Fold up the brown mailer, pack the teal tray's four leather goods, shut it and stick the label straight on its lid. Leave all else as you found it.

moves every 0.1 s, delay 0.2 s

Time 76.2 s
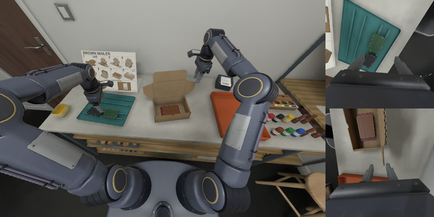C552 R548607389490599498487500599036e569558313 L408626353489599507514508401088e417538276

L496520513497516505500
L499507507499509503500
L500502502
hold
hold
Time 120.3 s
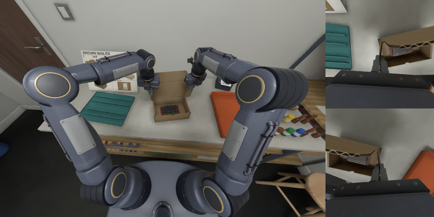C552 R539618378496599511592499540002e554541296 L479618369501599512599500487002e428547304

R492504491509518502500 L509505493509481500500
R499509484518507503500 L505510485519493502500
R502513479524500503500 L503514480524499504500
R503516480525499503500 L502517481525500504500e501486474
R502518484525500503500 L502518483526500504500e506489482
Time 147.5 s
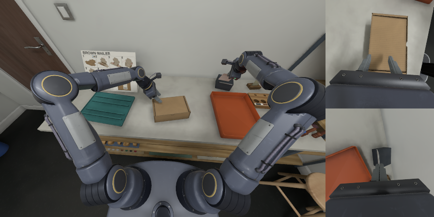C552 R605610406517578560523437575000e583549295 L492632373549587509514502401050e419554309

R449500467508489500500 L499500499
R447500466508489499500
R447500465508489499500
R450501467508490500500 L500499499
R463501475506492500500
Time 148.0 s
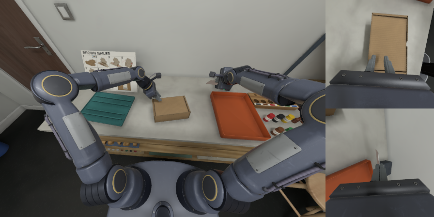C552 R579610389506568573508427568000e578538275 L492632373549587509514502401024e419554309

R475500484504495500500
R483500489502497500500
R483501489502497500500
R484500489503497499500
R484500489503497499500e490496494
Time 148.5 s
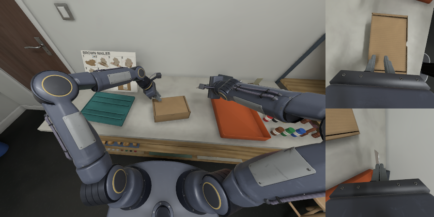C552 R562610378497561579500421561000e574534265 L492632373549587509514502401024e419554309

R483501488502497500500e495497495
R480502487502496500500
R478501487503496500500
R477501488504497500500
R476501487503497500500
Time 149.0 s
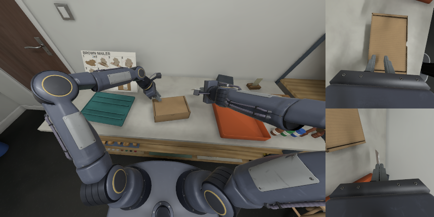C552 R553611372493557582496418557000e572533261 L493632373549587509514502401024e419555309

R466505487502497500500
R452511486502497500500
R444516488
R443517490501499500500
R453515493
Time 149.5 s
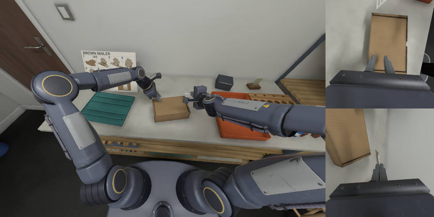C552 R537614366488553584493415553000e572533263 L492632373549587509514502401024e419555309

R464511494e475501520
R480506496
hold
hold
hold
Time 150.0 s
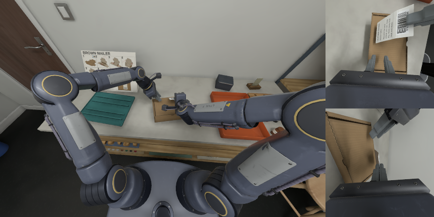C552 R515621362488553584492415552000e561533275 L493632373549587509514502401024e419554309

hold
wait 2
R501498499
L500499498
hold
hold
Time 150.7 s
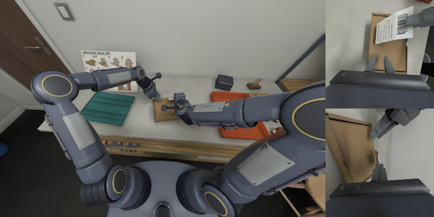C552 R515621363488553584492415552000e561533275 L493632373549587509514502401024e419555309

hold
R500511499
R501522499 L503499500
R501526496 L514501502
R501523492500499500500 L527502503501499500500
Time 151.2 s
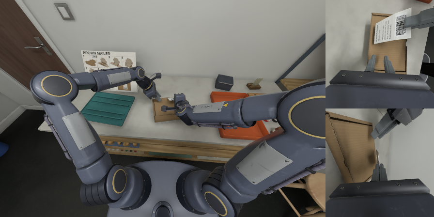C552 R515623363488553584492415552000e560533276 L493632373549587509514502401024e419554309

R502521491 L535504503
R502519492 L535505504
R501516494 L532508504
R500513495 L527511503
R500507497 L518513502
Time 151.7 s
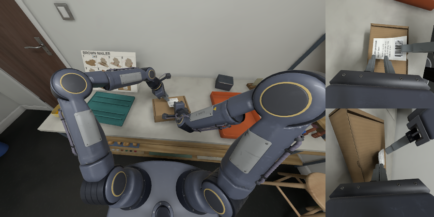C552 R516635359487553584492415552000e557536286 L507634375549587509515502401024e427556314

L508514500
L502514499
R500499499500500500511 L500513499
L500508499
hold
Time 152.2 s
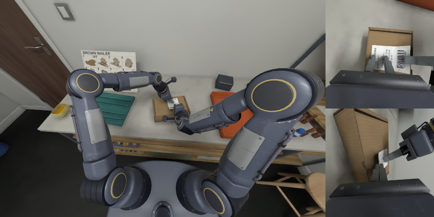C552 R516638359487553584492415552000e556538290 L514641376549586510515503401024e433560319

hold
hold
hold
R500499498
R501500494
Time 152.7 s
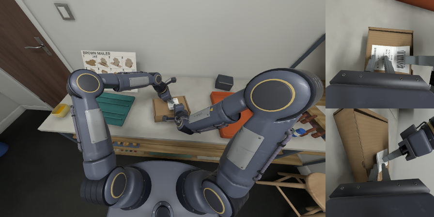C552 R516638359487553584492415552011e556538290 L514641376550586510515503401024e433560320

R502499488
R503498482
R504497480
R503498486
R501498494
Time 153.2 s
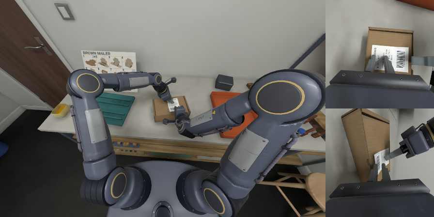C552 R517637354487553584492415552011e556537288 L514641376550586510515503401024e433560320

hold
hold
hold
L495496499499500501540
R500498501500500500489 L488486497499500501540
R499488506499500500500 L475483490500500500540
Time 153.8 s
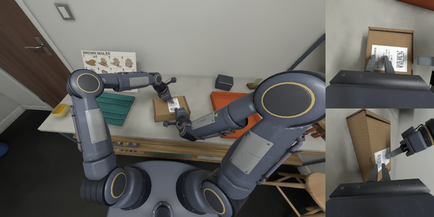C552 R517637351487553584492415552011e557536286 L514641376550586510515503401024e433560320

R497480513498500500500 L461488481501500500540
R496486524496500499500 L449496475500500500540
R496498533494500499500e491501507 L447503474500500500540
R495505537493500499500 L461511482500500500537
R495505536493500499500 L478514491500500500500
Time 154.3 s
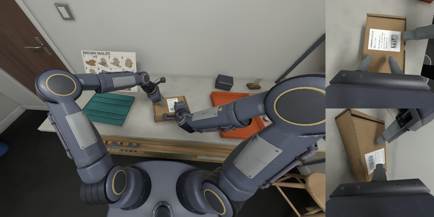C552 R516632359487557581491418556000e559535282 L495636368549587510515503401060e422554310

R496506536493500499500 L492514497
R496506534493500499500 L498512499
R496508528 L500507499
R497512520
R499515512
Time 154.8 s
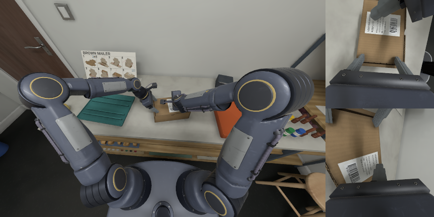C552 R514636378489567574490426566000e550538290 L487642365550586511516503401089e415554305

R500514503 L500507498
R502508486
R505503469
R507504457 L500507499
R507504454
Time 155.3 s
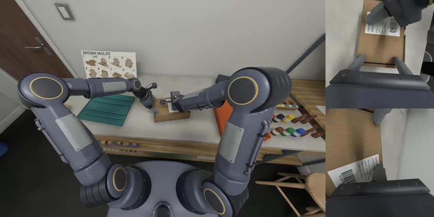C552 R513641379489566574490425565000e549542297 L487642365550586511515503401089e414554305

R507504454e510491482
R506503457e506491481
R500495475
R494487497
R488485525
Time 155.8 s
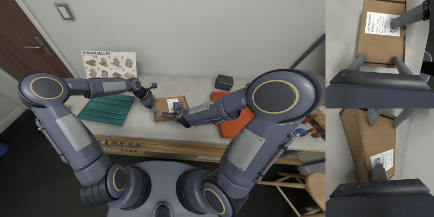C552 R516642359489566574490425566000e556537289 L487642365550586510515503401090e414554306

R485490544
R482499552
R480505547
R487510531
R495512511
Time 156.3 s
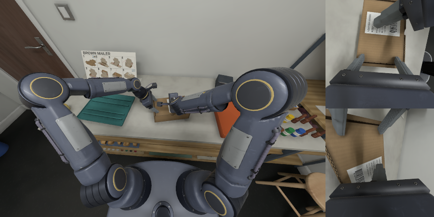C552 R509638376489567573490426566000e549538291 L487642365550586511515503401090e414554306

R503509486
R504504468
R506504457e510491485
R508504453e509490482
R508504453
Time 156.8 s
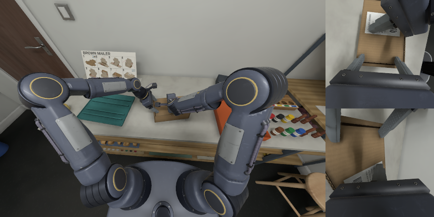C552 R507641374489566574490425565000e547541297 L487642365550586511515503401090e414554305

R507503458
R508495476
R509487499
R511485528
R514491548
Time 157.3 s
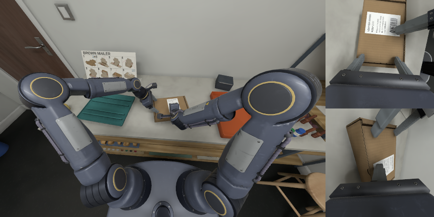C552 R511640358489566574490425566000e552537288 L487642365550586511515503401090e414554306

R520499558
R522505555
R515511535
R506513512
R502508486e507502502
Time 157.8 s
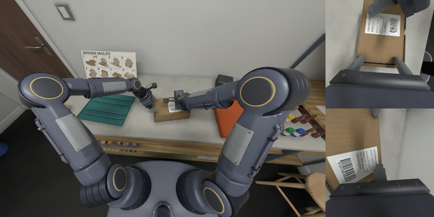C552 R519639382489567573490426566000e554540294 L487642365550586510515503401090e414554306

R504503469e511495489
R506504456e514492483
R507504454e514492482
R506504454e512492482
R506504458e510493483
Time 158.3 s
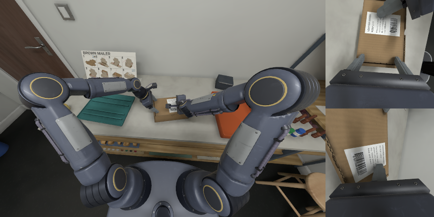C552 R521641372489566574490425565000e559540294 L487642365550586510515503401090e414554306

R504504471
R502503487
hold
hold
R509480496498500500540 L494484495
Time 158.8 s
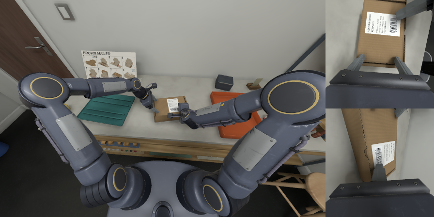C552 R523642359489566574490425565000e563538287 L487642365550586510515503401090e414554306

R518459498499500500540 L487463488
R531451503500500500540 L477453476
R540464508500500500540 L468464470
R540473512500500500540 L472478476
R535479511500500500540 L482486483
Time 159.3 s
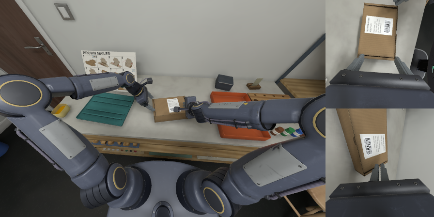C552 R532627360489567573490426566012e568533271 L480628359549587510515503401090e412548295

R529483509500500500526 L488492488
R528484507 L491493491
R527483507 L495496495
R523486506
R512493503 L500500499
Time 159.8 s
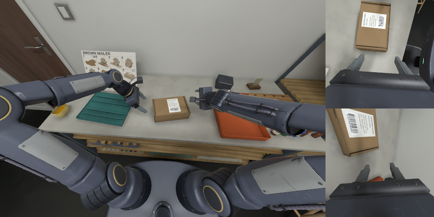C552 R549617365489567574491426566060e574533261 L472622351549587510515503401090e410542281

hold
hold
hold
hold
hold
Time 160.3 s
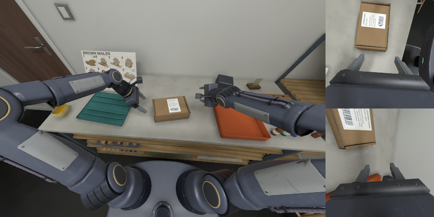C552 R554615367489567574490426566060e576534259 L471622351549587510515503401090e410542280

R501501498
hold
hold
hold
hold
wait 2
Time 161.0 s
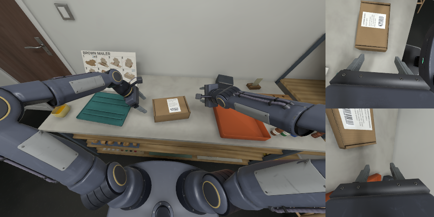C552 R554615366489567573490426566060e576534259 L471622351549587510515503401090e410542280

hold
hold
hold
hold
hold
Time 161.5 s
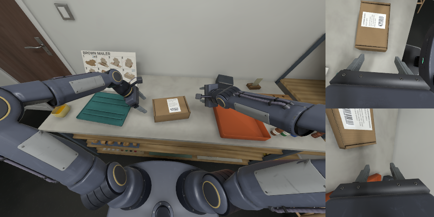C552 R554615366489567573490426566060e576534259 L471622351549587510515503401090e410542280

done
